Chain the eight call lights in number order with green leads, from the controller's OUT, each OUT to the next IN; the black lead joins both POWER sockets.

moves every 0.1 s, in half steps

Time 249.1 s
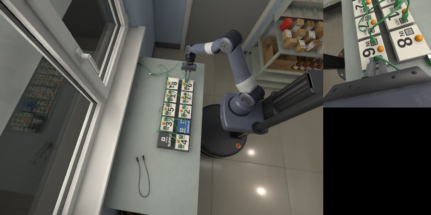C568 R551778418493578438401501513012e594670412

R501512502
R500516500
R500520500
R500520500
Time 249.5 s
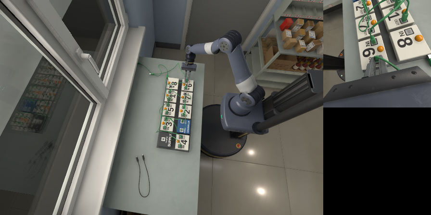C568 R551778418492577437401500513012e594671414

hold
R500512500
R500506500504500499520
R500502500
R500498500
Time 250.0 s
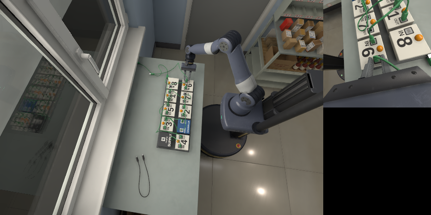C568 R550778418493578438401501513028e594671413

hold
hold
R504490505
R504478513
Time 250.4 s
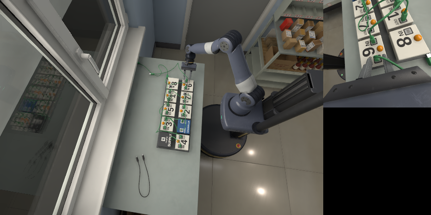C568 R550777419493578438401501513032e594670413

R506458527
R508438539
R508416546
R507402544
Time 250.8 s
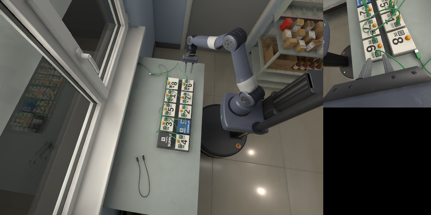C568 R552762428492578438401501513032e599666413

R505404538
R504420528
R505446515498500501500
R503466510
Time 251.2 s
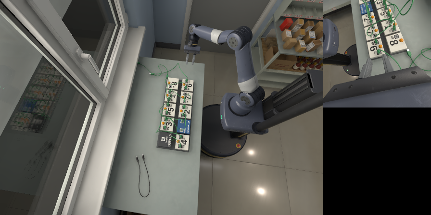C568 R552747433492578438401500513032e603662411

R501484504
hold
hold
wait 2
R495490497
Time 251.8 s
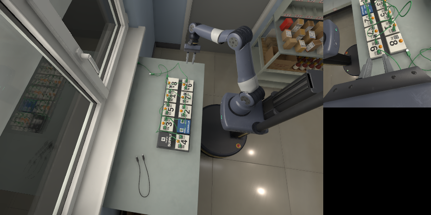C568 R552745434492578437401500513032e604662411

R487478498501504498500
R473462500502514493500
R463452501502526487500
R459450502501538483500
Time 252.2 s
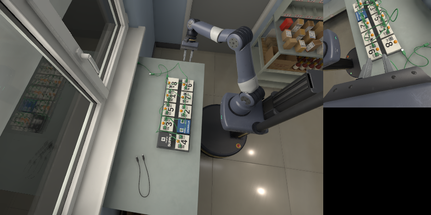C568 R546737434489579440404507527032e603661409

R461458501502548479500
R463464501499554477500
R465470500499556477500
R466476500497556478500
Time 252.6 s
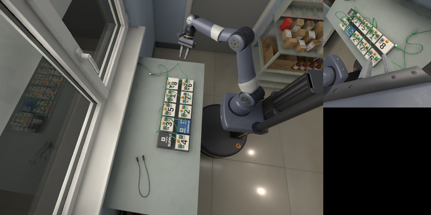C568 R537730434480582446424522562032e603659406

R466480500496554478500
R463482501494556479500
R463486501494556479500
R465490500492556481500
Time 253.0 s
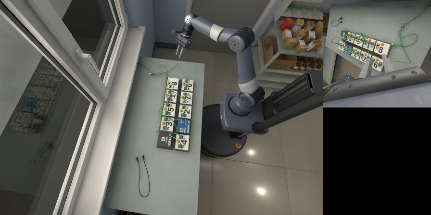C568 R529727435473584453460535585032e602658404

R463492501493558483500
R463498501491556484500
R463502501489556485500
R463506501487556485500
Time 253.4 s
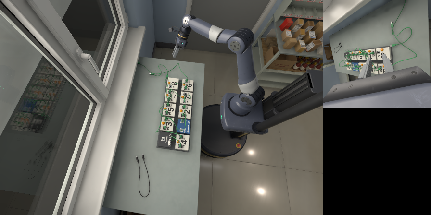C568 R521727435465585460503543590032e601657402

R463508501486558488500
R465512502486556488500
R467516502486556488500
R469520501484558490500
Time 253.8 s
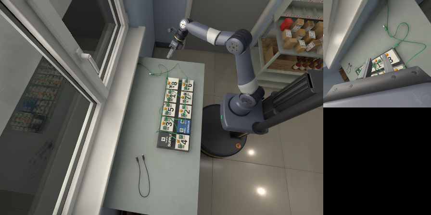C568 R513730435458585468543550575032e599658400

R471522500483558491500
R473522500483556491500
R475526499481554493500
R477528501480556496500
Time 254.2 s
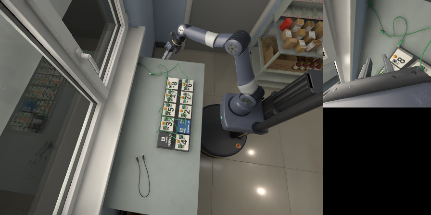C568 R507736436451584476572555543032e597658399

R480530502480556496500
R482528501480556496500
R481530499478556496500
R483532499478556496500
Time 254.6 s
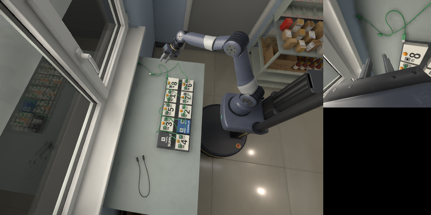C568 R502743436445582485583555500032e595659398

R484532501477554499500
R485532500477554501500
R486534502477554501500
R485532500476554503500
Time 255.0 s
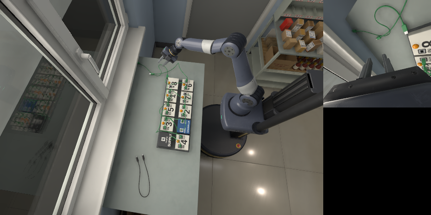C568 R499750436441581494575551458032e593660397

R487532500474554504500
R487532500474554504500
R488534502475552506500
R488536502475552508500
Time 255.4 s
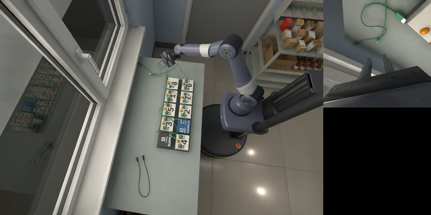C568 R495758436438578503549542423032e590662397

R487542500475554508500
R483550499473552508500
R480560502474548510500
R478570503481536508500
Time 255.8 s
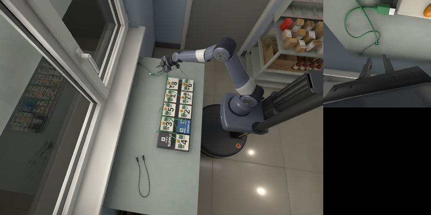C568 R491770437436576512514527405032e584668397

R478570503491522505500
R484552503497508503500
R490532501
R498512501500500500500
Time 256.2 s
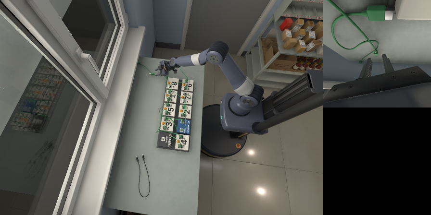C568 R488780437435575514508524403032e577676399

hold
R502498499
hold
R500498500
R497500503496506499500
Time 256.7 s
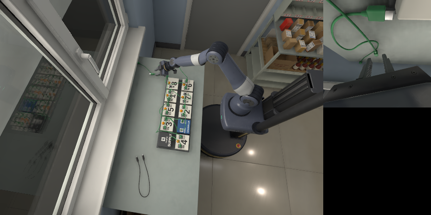C568 R488781437436575514507524403032e577676399

R491504505491512497500
R483508507489512497500
R477512507491510498500
R479518506496508499500
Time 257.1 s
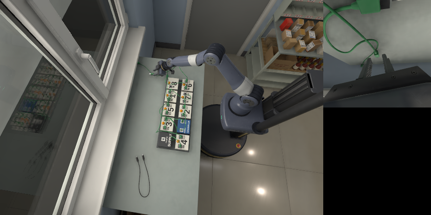C568 R483783439439578514500517401032e575680400

R483520505498504501500
R489520505498502501500
R495518504
R499512502
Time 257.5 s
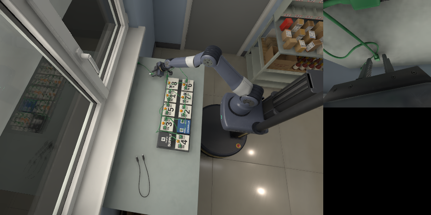C568 R481788440439578514498516401032e572685401

R501506502
hold
R502500499
R502498499500500500468
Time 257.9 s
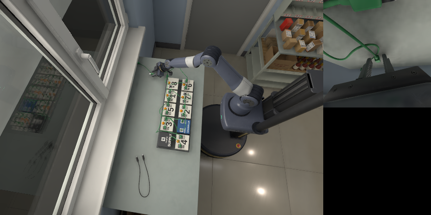C568 R481788440439578514498516401031e572686401

hold
hold
hold
hold
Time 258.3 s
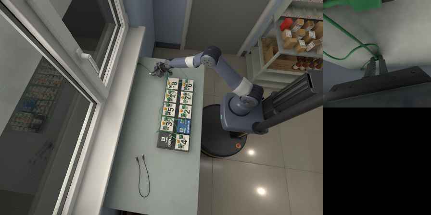C568 R481788440439578514498516401012e572686401

hold
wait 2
R501486498
R503472497
R508450493502496499500
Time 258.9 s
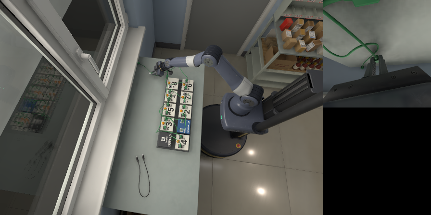C568 R481785439439578514498516401012e572684401

R513430488506490498500
R519418480512476492500
R525422474519460488500
R526434475523450487500
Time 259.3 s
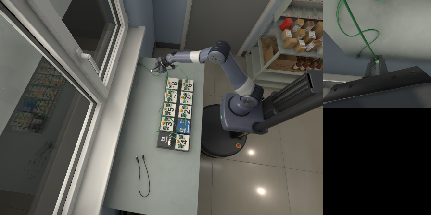C568 R485768435441580509521526406012e579673397

R525450478523448487500
R523460479521446487500
R523466479522446489500
R521468479520446492500
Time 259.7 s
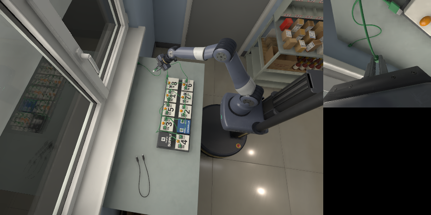C568 R490760430446584500558537428012e584666395

R522472477521446494500
R524472476519444494500
R525474474517444495500
R525476474518444497500
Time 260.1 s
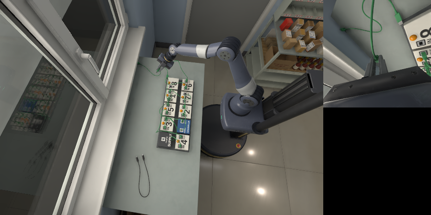C568 R495755425452587491583542464012e587663394

R527480473518444499500
R529482472517444501500
R529484472515444502500
R529486470513444502500
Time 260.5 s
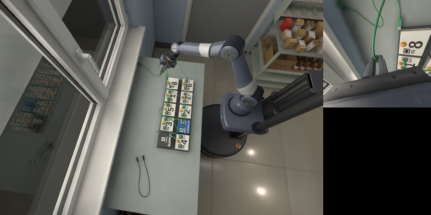C568 R501751419457588482589545506012e590659392

R529488470514442504500
R531488470514442506500
R531488470512442507500
R531490470511442507500
